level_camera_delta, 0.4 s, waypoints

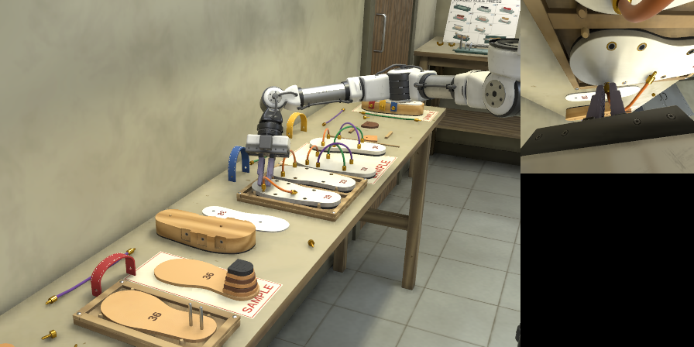R 11 606 1462, -10 82 -57, 98 -2 -21, 11. Base. Camera 659, 0 37 93, 100 0 0

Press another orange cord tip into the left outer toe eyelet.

R500511500501500499489 B500500500
